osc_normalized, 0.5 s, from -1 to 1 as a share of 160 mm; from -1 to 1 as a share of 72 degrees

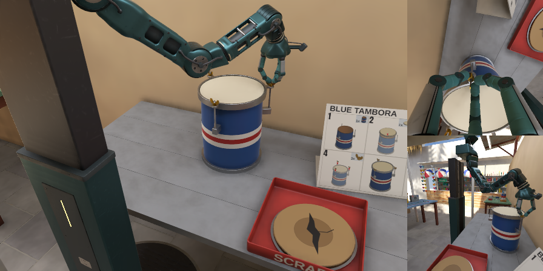R 539 -332 334, 0 0 -100, -99 15 0, 11, tips 0 -22 153, 6 3 146, -11 6 150. Base. Camera -540 -638 831, 73 41 -55, 46 -88 -4

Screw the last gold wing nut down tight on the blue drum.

[-0.001, 0.003, 0.063, 0.000, 0.000, 0.000, 0.66, 0.000, 0.017, -0.007, 0.059, 0.029, 0.033, -0.031, 0.019, 0.014, 0.000, 0.000, 0.000]
